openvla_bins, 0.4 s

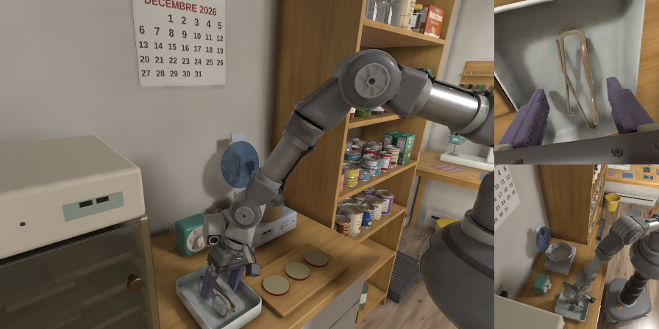R -66 297 667, -30 90 30, -75 -3 -66, 68. Camera 1439, 2 -95 -32

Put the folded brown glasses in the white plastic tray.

148 68 108 128 128 128 185
